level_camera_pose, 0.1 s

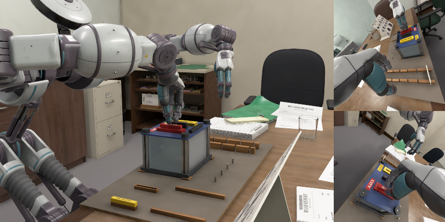R 10 283 1203, 0 100 0, 44 0 90, 3, tips 22 45 153, 34 69 154, 9 68 154. L 222 252 1518, 0 100 0, -3 0 100, 62, tips 22 -17 153, 34 -99 155, 9 -99 155. Base. Camera 1223, 0 21 98, 100 1 0
R502571551500600500544500590003t500500500i500500500m500500500 L555563629500600500497500600062t500500500i500500500m500500500 B500500500

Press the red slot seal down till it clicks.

R502571551500600500544500590001t500504500i500496500m500497500 L555563629500600500497500600061
